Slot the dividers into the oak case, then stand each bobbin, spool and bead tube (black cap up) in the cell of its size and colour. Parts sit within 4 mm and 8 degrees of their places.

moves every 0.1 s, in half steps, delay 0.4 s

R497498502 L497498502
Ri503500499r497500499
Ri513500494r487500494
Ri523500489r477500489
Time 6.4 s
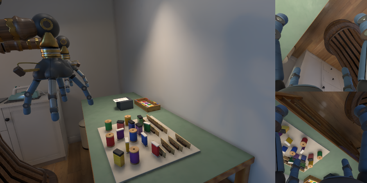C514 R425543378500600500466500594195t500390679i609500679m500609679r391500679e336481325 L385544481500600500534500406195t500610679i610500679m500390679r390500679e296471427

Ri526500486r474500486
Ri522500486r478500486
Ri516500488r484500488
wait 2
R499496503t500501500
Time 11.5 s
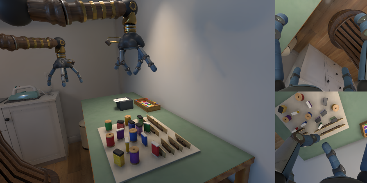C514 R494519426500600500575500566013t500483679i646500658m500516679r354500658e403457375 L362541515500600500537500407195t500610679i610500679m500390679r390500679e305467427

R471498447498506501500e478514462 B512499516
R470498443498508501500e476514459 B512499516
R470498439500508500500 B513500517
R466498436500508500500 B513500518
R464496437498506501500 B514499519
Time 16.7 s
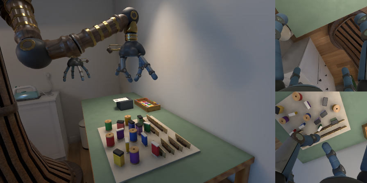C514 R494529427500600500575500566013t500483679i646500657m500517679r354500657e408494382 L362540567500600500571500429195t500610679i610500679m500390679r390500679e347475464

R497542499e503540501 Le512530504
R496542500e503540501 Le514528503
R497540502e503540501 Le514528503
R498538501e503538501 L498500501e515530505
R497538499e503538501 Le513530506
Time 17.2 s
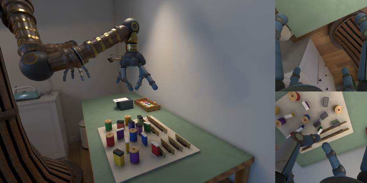C514 R494540427500600500575500566013t500483679i646500657m500517679r354500657e408506382 L362540567500600500571500429195t500610679i610500679m500390679r390500679e350484465

R497536499e503538498 Le513528506
R497532499e504538500 Le515528505
R497530499e506536498 L497500499e515526505
R496528500e503530498 Le512522504
R496524500e503524501 Le509518503
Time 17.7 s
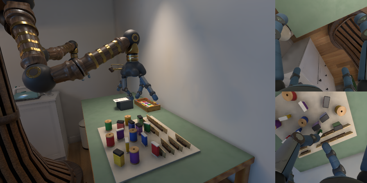C514 R494553427500600500575500566013t500483679i646500657m500517679r354500657e407519382 L363540567500600500571500429195t500610679i610500679m500390679r390500679e354494466

R497518499e503520501 Le508514502
R497516499e503516501 L496502500
R497512499e503512501
R497506499e503506501
hold
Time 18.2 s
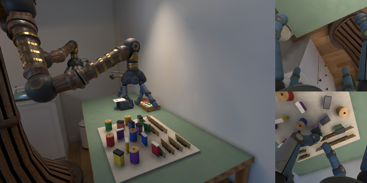C514 R494561427500600500575500566013t500483679i646500657m500517679r354500657e408528382 L363540567500600500571500429195t500610679i610500679m500390679r390500679e358500468

hold
R507506507500504500500
R519514514500510500500
R535524525500518500500
R548534533499526498500
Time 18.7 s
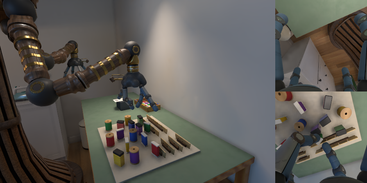C514 R494563427500600500575500566013t500483679i646500657m500517679r354500657e408529382 L363540567500600500571500429195t500610679i610500679m500390679r390500679e358501468

R553536537499528498500
R551534534501526497500
R539526527501520497500
R524516518500514496500e521494510
R510506508e510496501
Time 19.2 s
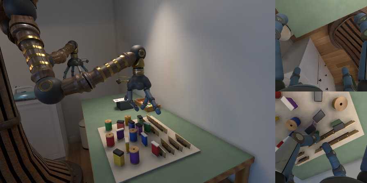C514 R502569432499600500583501556013t500483679i646500657m500517679r354500657e414529387 L363540567500600500571500429195t500610679i610500679m500390679r390500679e358501468

R501500502501502497500
R497496499
hold
R497500499
R497512499
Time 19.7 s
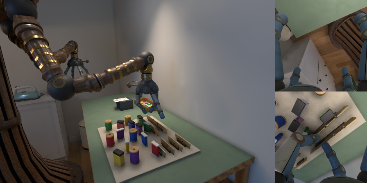C514 R512576438500600500591500541013t500483679i646500657m500517679r354500657e421528392 L363540567500600500571500429195t500610679i610500679m500390679r390500679e358501468

R497524499
R496532500
R496538500
R496540498
R496538498
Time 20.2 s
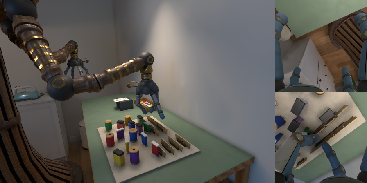C514 R512578438500600500591500541013t500483679i646500657m500517679r354500657e420529393 L362540567500600500571500429195t500610679i610500679m500390679r390500679e358501468

R496536500
R497532502
R497526499
R497520499
R497510499
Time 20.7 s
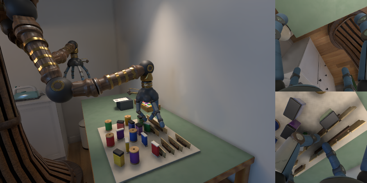C514 R512588438500600500591500541013t500483679i646500657m500517679r354500657e417531395 L362540567500600500571500429195t500610679i610500679m500390679r390500679e358501468

R497502499
hold
hold
Rt500506500m500495500
hold
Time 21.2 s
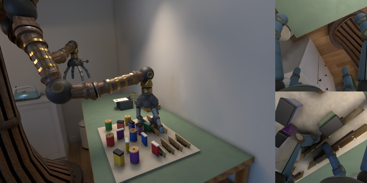C514 R511595438500600500591500541013t500483679i646500657m500517679r354500657e416533396 L363540567500600500571500429195t500610679i610500679m500390679r390500679e358501468

Rt500506500m500495500
Rt500506500m500495500
Rt500506500m500495500
Rm500494499
Rt500510493i497500503m500485490r503500503
Rt500519485i493500506m500471478r507500506
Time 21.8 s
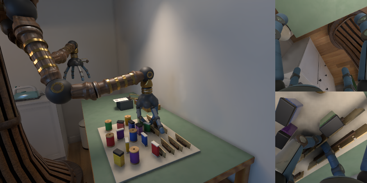C514 R511595438500600500591500541003t500489679i646500657m500512679r354500657e416533396 L362540567500600500571500429195t500610679i610500679m500390679r390500679e358501468

Rt500527479i493500506m500462468r507500506
Rt500526481i492500506m500463470r508500506
Ri492500506r508500506
Ri492500506r508500506
Ri492500505r508500505
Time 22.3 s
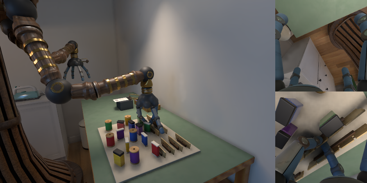C514 R512595438500600500591500541000t500492678i642500661m500510679r358500661e416532396 L363541567500600500571500429195t500610679i610500679m500390679r390500679e358501468

Ri492500505r508500505
Ri492500505r508500505
Ri505500495r495500495
Ri505500496r495500496
hold
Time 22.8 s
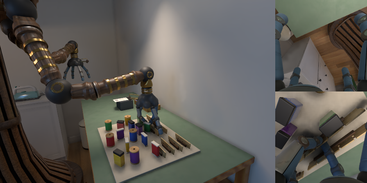C514 R511595438500600500591500541000t500492678i630500670m500510679r370500670e416533396 L362540567500600500571500429195t500610679i610500679m500390679r390500679e358501468

Ri506500495r493500494
Ri506500495r493500494
Ri507500494r493500494
Ri506500495r495500496
hold
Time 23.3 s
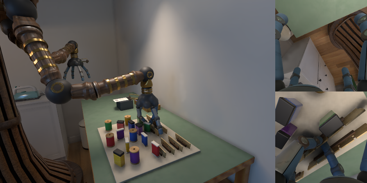C514 R511595438500600500591500541000t500492678i632500668m500510679r368500668e416533396 L362540567500600500571500429195t500610679i610500679m500390679r390500679e358501468

hold
hold
R497488499e507492493
R497478499
R497462499
R497454499
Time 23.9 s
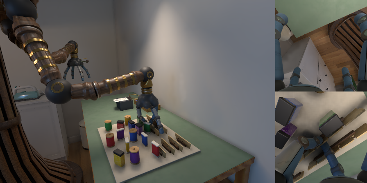C514 R511595438500600500591500541000t500492678i640500660m500510679r360500661e416533396 L362541567500600500571500429195t500610679i610500679m500390679r390500679e358501468

R497448499
R498444501
R498444501
R498444504e522482490
R499442517e529480493
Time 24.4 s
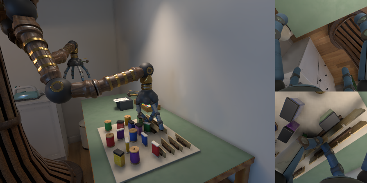C514 R511588438501600500591500541000t500493678i640500660m500510678r360500661e417531395 L362540567500600500571500429195t500610679i610500679m500390679r390500679e358501468

R499442539e535480506
R500458567e540484524
R501476590e544486538
R501490602e545488547
R502494603e541488549
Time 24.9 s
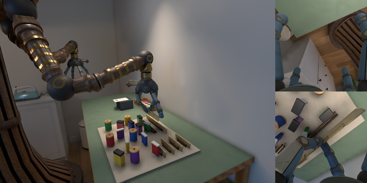C514 R512571441501600500591499541000t500493678i641500660m500510678r360500661e423527393 L362540567500600500571500429195t500610679i610500679m500390679r390500679e358501468

R501496602
R501498602
R501498602502498499500
R501498602
R501496602
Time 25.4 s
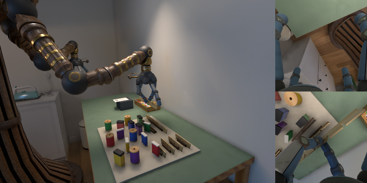C514 R512567464500600499591500541000t500493678i641500660m500510678r360500661e432524403 L363541567500600500571500429195t500610679i610500679m500390679r390500679e358501468

R501498602e539474561
R501498602
R503496600
R501498602502498499500
R500502600
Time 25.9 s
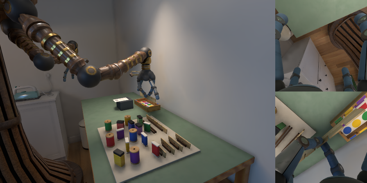C514 R513567492500600499591501542000t500493678i641500660m500510678r360500661e442520420 L363541567500600500571500429195t500610679i610500679m500390679r390500679e358501468

R501516597
R500532585
R500550555e503488546
R500560522
R500554500
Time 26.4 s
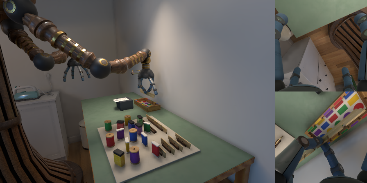C514 R514568520499600499591501542000t500493678i641500660m500510678r360500661e451512440 L363541567500600500571500429195t500610679i610500679m500390679r390500679e358501468

R498538497
R496518498
R496504500
R497498499
hold
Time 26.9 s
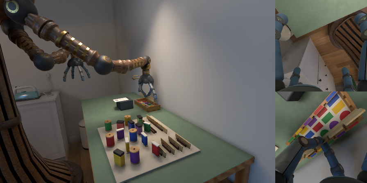C514 R515581533499600499591501542000t500493678i641500660m500510678r360500661e451510451 L363541567500600500571500429195t500610679i610500679m500390679r390500679e358501467

hold
hold
R494506499498500494500
R492516498498500489500
R492520498496500491500
R492520498497500492500
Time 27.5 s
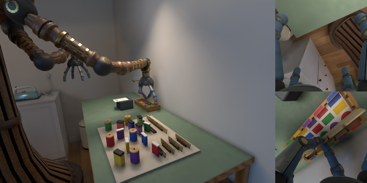C514 R515584533500600500591500542000t500493678i641500660m500510678r360500661e450511451 L362541567500600500571500429195t500610679i610500679m500390679r390500679e358501468

R493520500
R497516499
R497508502
R495502503
R497504502503500501500
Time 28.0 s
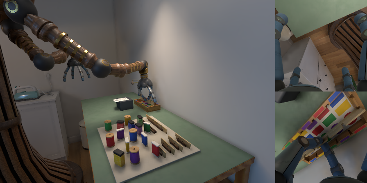C514 R514589533507600498590495543000t500493678i641500660m500510678r360500661e447515450 L362541567500600500571500429195t500610679i610500679m500390679r390500679e358501468

R497510499508500502500
R498512497507500503500
R498510497504500502500
R499504498
hold
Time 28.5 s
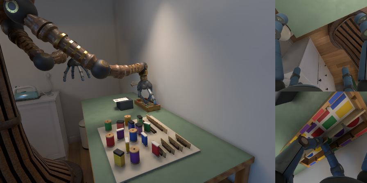C514 R514592533506600499590494543000t500493678i641500660m500510678r360500661e446516449 L363541567500600500571500429195t500610679i610500679m500390679r390500679e358501468

hold
Rt500507493m500486490
Rt500491500m500507501
hold
Rt500490500m500507501
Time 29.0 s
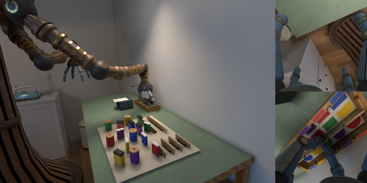C514 R514594533505600502590495542000t500493678i641500660m500510678r360500661e446516449 L362541567500600500571500429195t500610679i610500679m500390679r390500679e358501468

Rt500494501m500507501
Rt500498501m500503500
Rt500501501m500501500
hold
hold
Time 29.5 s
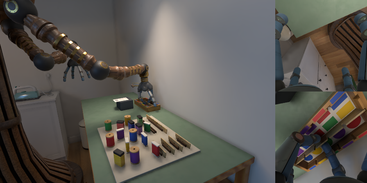C514 R514594533505600502590494542015t500482678i641500660m500517679r360500661e446517449 L363540567500600500571500429195t500610679i610500679m500390679r390500679e358501468

hold
R497482499t500501499i505500497m500498499r494500497
R497464499t500504498i504500499m500493497r496500498
R497450499t500501500i504500498m500498499r496500498e514484496
R496446500t500503498i499500502m500495497r503500502e516482495
R497442499t500498502i501500500m500503502r499500499
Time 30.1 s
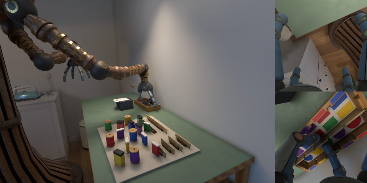C514 R514594533505600502590495542015t500483679i641500660m500518679r360500661e446516449 L363541567500600500571500429195t500610679i610500679m500390679r390500679e358501468

R498442497
R499440484
R501442464t500499500
R504456436
R506476410499500503500e497506440
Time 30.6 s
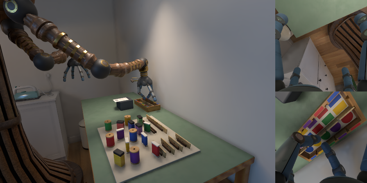C514 R514580533505600503590494542009t500485678i646500658m500514677r356500659e449514446 L362541567500600500571500429195t500610679i610500679m500390679r390500679e358501468

R508490397
R507496396498502504500
R505498397
R508498397
R508498397497500502500e485506443
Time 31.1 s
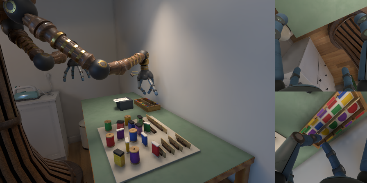C514 R515569519505600503590494542013t500483679i645500658m500516679r355500658e448515436 L362541567500600500571500429195t500610679i610500679m500390679r390500679e358501468

R508498397e486502445
R508498397e483502447
R508498397499502503500e482502450
R508498397498502504500
R506498399
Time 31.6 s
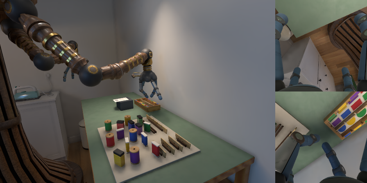C514 R518569488503600501591497542013t500483679i645500658m500516679r355500658e441520415 L362541567500600500571500429195t500610679i610500679m500390679r390500679e358501468

R506502399
R505508401498502501500
R505526419e486498466
R504542440498500501500
R501544468
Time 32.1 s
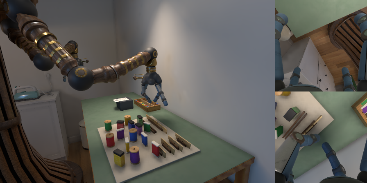C514 R521569459501600501591498541013t500483679i645500658m500516679r355500658e434521401 L363541567500600500571500429195t500610679i610500679m500390679r390500679e358501468

R498534494
R497518502
hold
hold
hold
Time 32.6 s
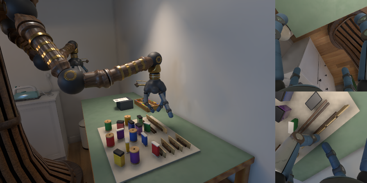C514 R523578443500600501591500541013t500483679i645500658m500516679r355500658e430522396 L362540567500600500571500429195t500610679i610500679m500390679r390500679e358501468

R497510499
R497522499
R497532502
R497536502
R496536500500498500500
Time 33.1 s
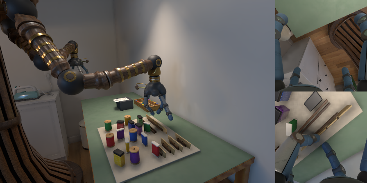C514 R523580443500600500591500541013t500483679i645500658m500516679r355500658e430523397 L362540567500600500571500429195t500610679i610500679m500390679r390500679e358501468

R497530499
R497524499
R496520500
R497510502
hold
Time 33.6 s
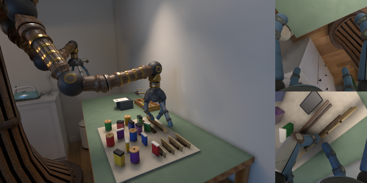C514 R523589443500600500591500541013t500483679i645500658m500516679r355500658e428525399 L363541567500600500571500429195t500610679i610500679m500390679r390500679e358501468

hold
hold
Rt500505500m500495500
R497498499
Rt500505500m500495500
Rt500505500m500494500
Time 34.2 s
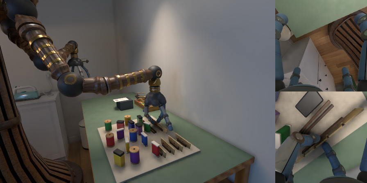C514 R523594443500600500591500542013t500483679i645500658m500516679r355500658e427526400 L362541567500600500571500429195t500610679i610500679m500390679r390500679e358501468

Rt500505500m500494500
Rt500505500
Rt500505497i500500499m500491494r501500501
Rt500515489i497500503m500476483r505500505
Rt500523482i494500505m500464471r508500506
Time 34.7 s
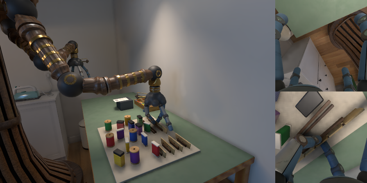C514 R523594443500600500591500542001t500490679i645500658m500511680r355500658e427526400 L362541567500600500571500429195t500610679i610500679m500390679r390500679e358501468

Rt500525481i492500506m500462469r508500506
Ri491500507r508500506
Rt500524483i492500506r508500506
Ri492500505r508500505
Ri494500504r508500505
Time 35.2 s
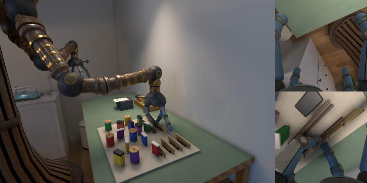C514 R523594443500600500591500542000t500492677i639500664m500509679r362500664e427526400 L363541567500600500571500429195t500610679i610500679m500390679r390500679e358501468

Ri495500503m500462469r508500505
Ri505500496r495500495
Rr495500495
Rr495500495
Ri505500495r491500493
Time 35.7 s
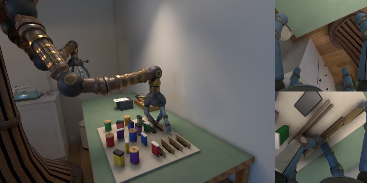C514 R523594443500600500591500542000t500492678i628500671m500509679r373500671e427526400 L362541567500600500571500429195t500610679i610500679m500390679r390500679e358501468

Ri505500495r491500493
Ri505500495
Ri505500495r496500497
hold
hold
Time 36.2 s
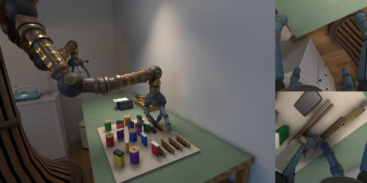C514 R523594443500600500591500542000t500492678i634500666m500509679r366500665e427526400 L363541567500600500571500429195t500610679i610500679m500390679r390500679e358501468

hold
R497486499
R497474499e509490492
R497462499
R498456501
R497448499
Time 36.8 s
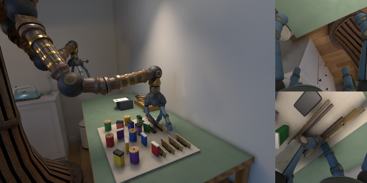C514 R523594443500600500591500542000t500492678i638500661m500509679r360500660e427526400 L363541567500600500571500429195t500610679i610500679m500390679r390500679e358501468

R497442499
R497440499
R498442504
R494442523e523480499
R490444547
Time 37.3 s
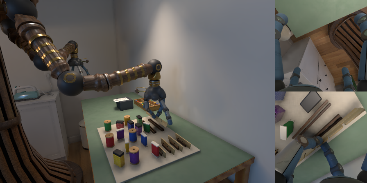C514 R523583443500600500591500542000t500492678i638500661m500509679r360500660e429524397 L363541567500600500571500429195t500610679i610500679m500390679r390500679e358501468

R486460574
R481480596
R479492604
R481496603e527496549
R480498601e527492549
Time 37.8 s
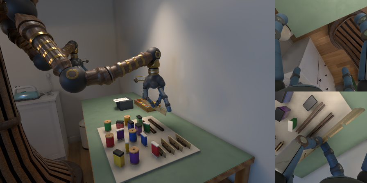C514 R522569448500600500591500542000t500492678i638500661m500509679r360500660e433521397 L362540567500600500571500429195t500610679i610500679m500390679r390500679e358501468

R480498601e525492553
R479496604e525492558
R479496604502498499500e526490559
R481496603
R481498603
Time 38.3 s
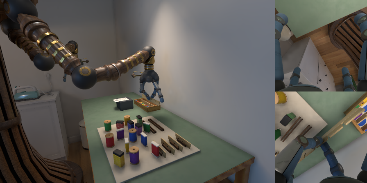C514 R517567476500600500591500542000t500492678i638500661m500509679r360500660e440520410 L363541567500600500571500429195t500610679i610500679m500390679r390500679e358501468

R478500602
R480500601
R481512600e517480567
R482530590e512484563
R486550559502498499500
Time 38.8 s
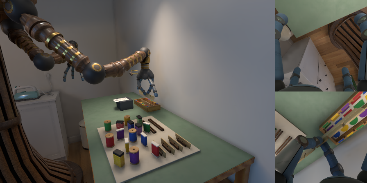C514 R511567507500600500591500542000t500492678i638500661m500509679r360500660e447517431 L363541567500600500571500429195t500610679i610500679m500390679r390500679e358501468

R493562526
R496556505
R496540498
R496520498
hold
